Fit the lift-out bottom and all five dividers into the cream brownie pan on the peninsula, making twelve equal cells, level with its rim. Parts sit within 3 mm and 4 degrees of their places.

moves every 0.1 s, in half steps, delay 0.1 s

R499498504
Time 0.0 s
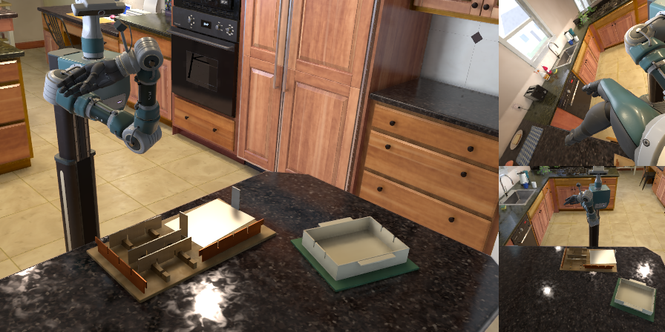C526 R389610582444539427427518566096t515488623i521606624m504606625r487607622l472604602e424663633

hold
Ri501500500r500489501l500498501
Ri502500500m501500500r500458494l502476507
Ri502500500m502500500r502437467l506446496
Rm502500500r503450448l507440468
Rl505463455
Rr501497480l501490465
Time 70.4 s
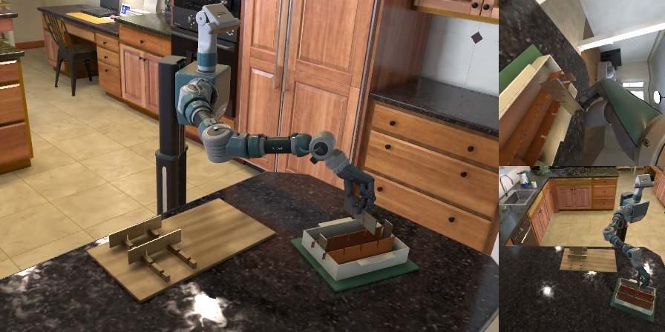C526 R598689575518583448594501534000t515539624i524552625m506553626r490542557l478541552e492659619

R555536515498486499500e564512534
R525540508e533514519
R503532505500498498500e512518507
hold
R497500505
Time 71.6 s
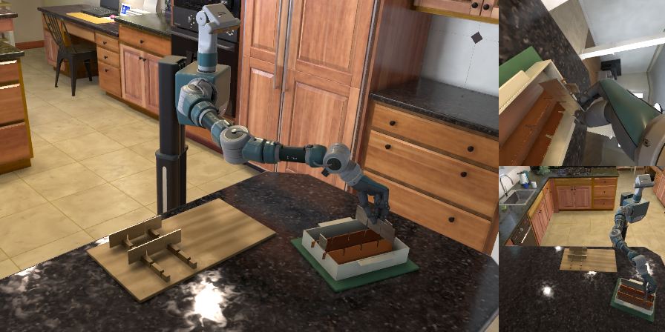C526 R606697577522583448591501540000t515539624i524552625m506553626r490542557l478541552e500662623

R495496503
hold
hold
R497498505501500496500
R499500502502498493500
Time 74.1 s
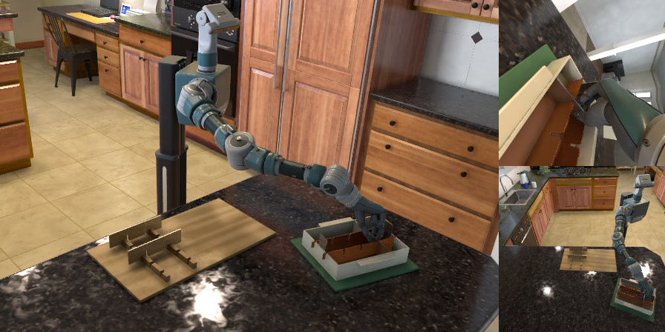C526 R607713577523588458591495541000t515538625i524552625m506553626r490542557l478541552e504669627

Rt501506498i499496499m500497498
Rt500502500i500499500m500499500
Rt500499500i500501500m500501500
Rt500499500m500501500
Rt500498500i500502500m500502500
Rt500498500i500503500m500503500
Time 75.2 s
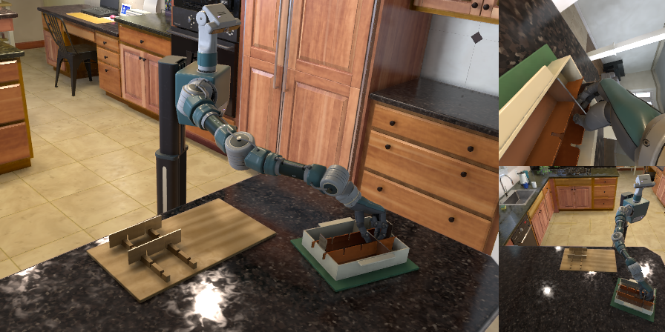C526 R607713577523588458591496541020t515529625i524564625m507564626r490540563l479539556e504669627

Rr500500502l500500503
Rr500500502
Rl500500502
R497492505
R497476505
R495454503
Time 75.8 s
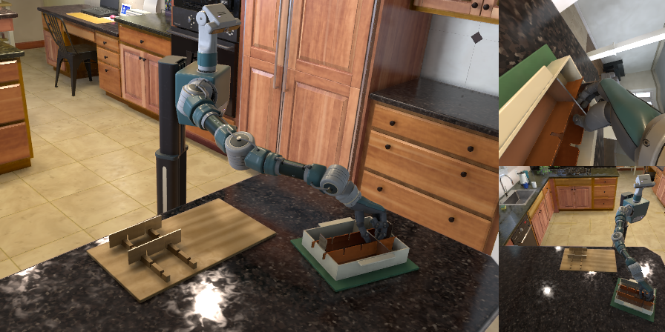C526 R607712577523588458591496541021t515529625i524564625m507564626r490540566l478539560e504668626

R488430503500502500500
R478416503500504500500
R448418498500512500500e442470463
R419432495500518500500e410476452
R395454491500522500500e390484453
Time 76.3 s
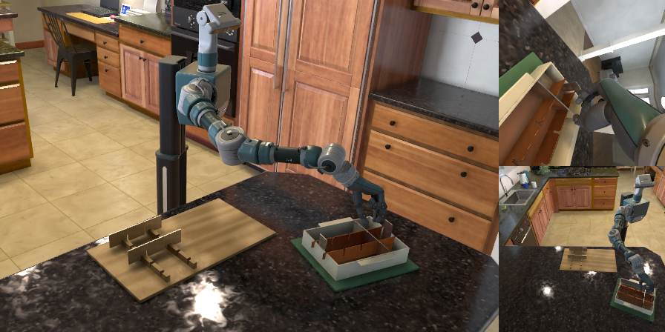C526 R597694576520588456594496534021t515529625i524564625m507564626r490540566l478539560e491662618

R389472492500524500500e390490463
R387488493500524502500e392490473
R387494493500524502500e397490482
R387498491500526502500e396484488
R386496489502526501500
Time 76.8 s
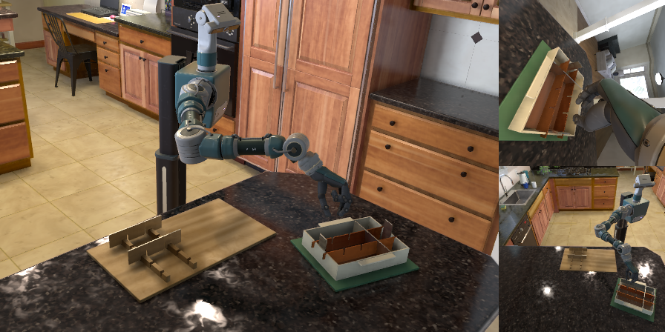C526 R568690572509588452599497512021t515529625i524564625m507564626r490540566l478539560e462658612

R384498489502526501500
R384498489500524502500
R386498489500524502500
R386498489502526501500
R386498489500526502500
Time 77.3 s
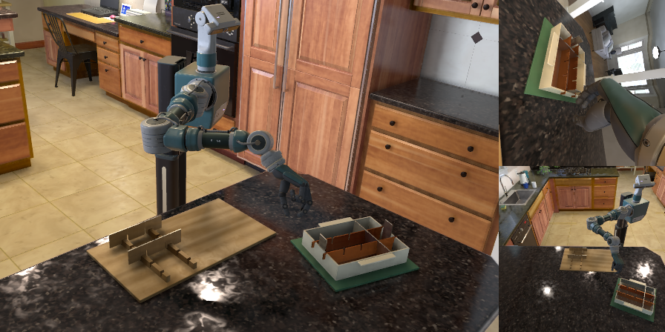C526 R538690568497588453599497490021t515529625i524564625m507564626r490540566l478539560e436652614

R386500489500526502500
R386498489500524502500
R386498487502524501500
R386498487502526501500
R386498487500526502500
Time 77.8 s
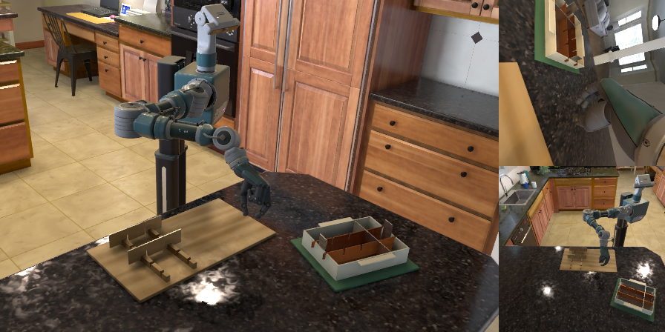C526 R508690565486588455595498467021t515529625i524564625m507564626r490540566l478539560e415645624

R386498489500526502500
R386498489500526500500e440486548
R386500487500526502500
R386500487500526502500
R386500487502526501500
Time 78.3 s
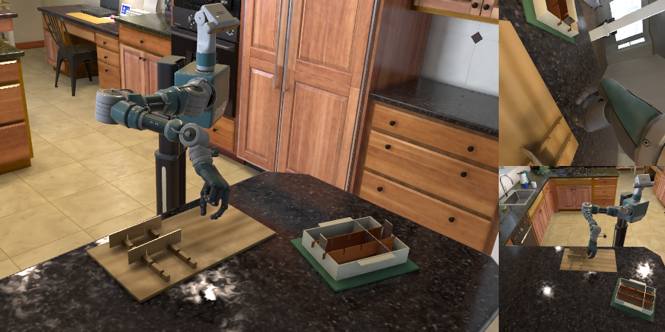C526 R477690561475588460585499447021t515529625i524564625m507564626r490540566l478539560e399639636

R388500486502524500500
R389510486500524502500e463496544
R394524487500524502500e468504539
R415544490500520502500
R438554492500514502500
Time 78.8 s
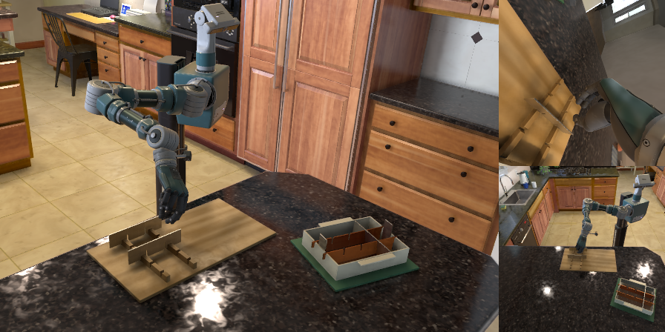C526 R450695558468589467572500430021t515529625i524564625m507564626r490540566l478539560e390638648

R467556498500508502500
R488546501500504500500
R500528502
hold
hold
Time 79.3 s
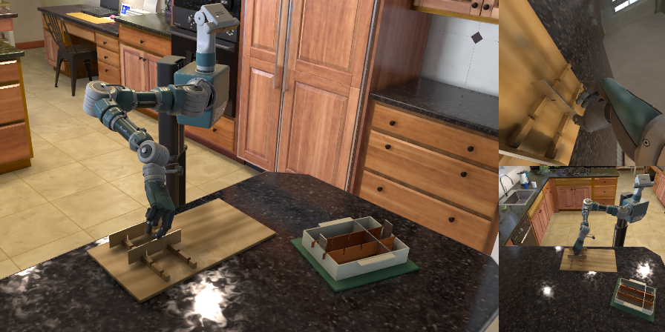C526 R445705557466589468569500427021t515529625i524564625m507564626r490540566l478539560e389640648

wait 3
R504500501
R506500501
R504500501
hold
hold
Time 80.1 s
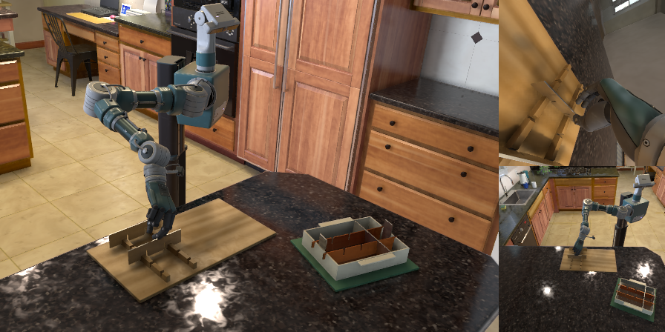C526 R445705557466589468569500427021t515529625i524564625m507564626r490540566l478539560e390640647

R500518502
R500536500
R500540500
R500532502e504520491
R503518503
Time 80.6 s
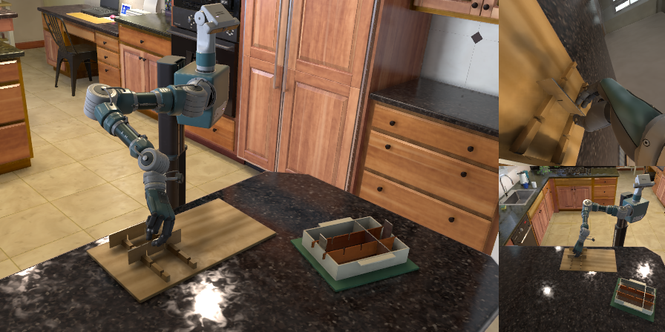C526 R445712557466589468569500427021t515529625i524564625m507564626r490540566l478539560e390643646

hold
hold
hold
R502500501t500507499i500495500m500494499
hold
Ri500494500m500494500
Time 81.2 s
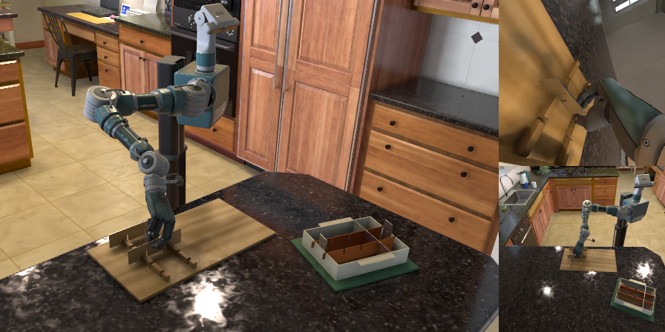C526 R445713557466589468569500427012t515534624i524561626m507560625r490540566l478539560e390644646

Rt500504500i500494500m500495500
Ri500494500m500495500
Rt500503501i500494500m500494500
Rt500504500i500495500m500495500
Rt500502500m500499500
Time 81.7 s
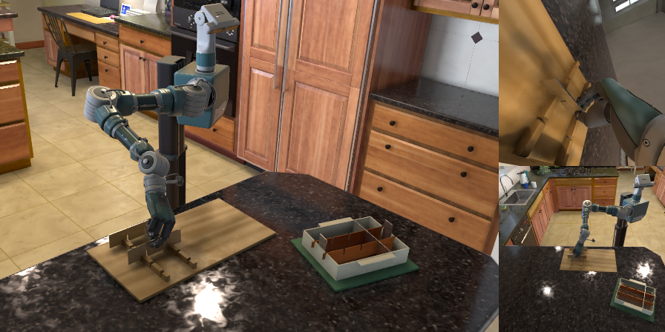C526 R445713557466589468569500427001t515537625i525553626m507553626r490540566l478539560e390644646

Rt500506498i499497499m499498499r500500499l500500499
Rt501509497i498496498m499497498r500500497l501500497
hold
Rt501509497i499494498m500495498r500500497l501501497
Ri499494498r500500497l501500498
Rl500500498
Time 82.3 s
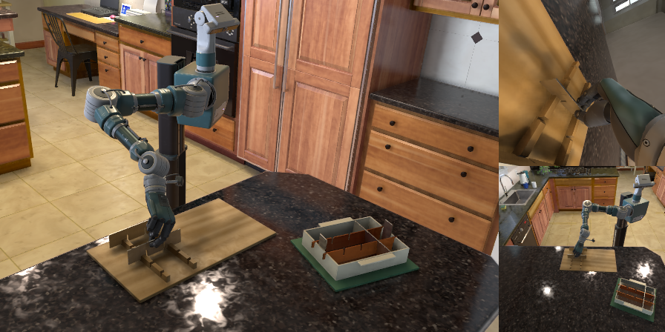C526 R445713557466589468569500427000t515538625i525552626m506552626r490540562l479540556e390644646

Rr500500497l500500498
R501488504
R501468504r500501498l500501498
R502442501498500500500
R504420501
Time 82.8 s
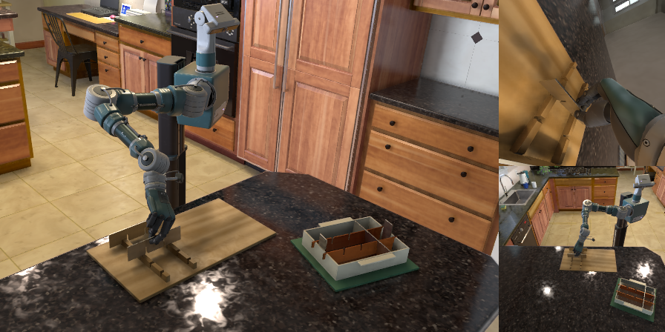C526 R445707557466588468569500428000t515538625i524552626m507552626r490541559l478540553e390641647

R521412503500496500500r500501499l500501499e502478501
R551414508500488500500
R583430511499482502500
R602452512499476502500r499501499
R612472514499474502500
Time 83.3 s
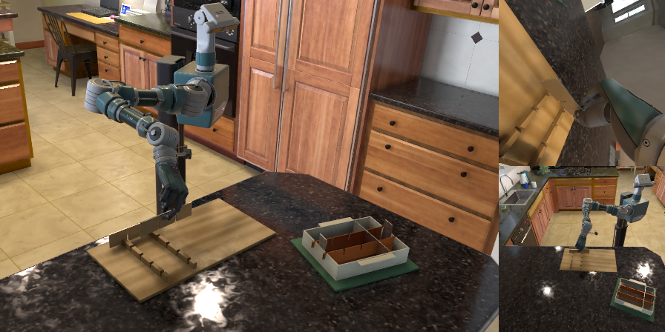C526 R459688558469588463577500436000t515538625i524552626m507552626r490542558l478541552e393636644

R614486513498472500500e543514448
R615494515498472500500e545520448
R615496515498472500500
R615498515496472501500
R615500515496472501500
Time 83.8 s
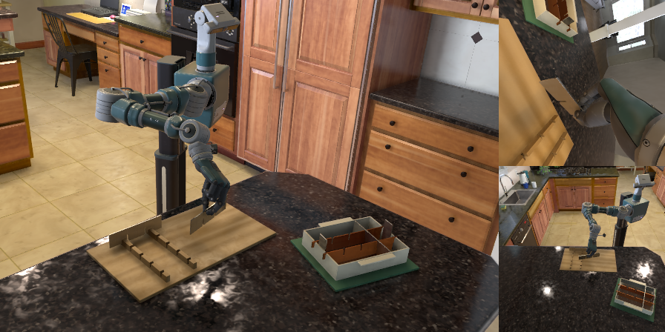C526 R489686561478587455590500457000t515538625i524552626m507552626r489542557l478541552e405640631

R613500516498472500500
R613498516498472500500
R612498514496472501500
R612500514496472499500
R611498516498472499500
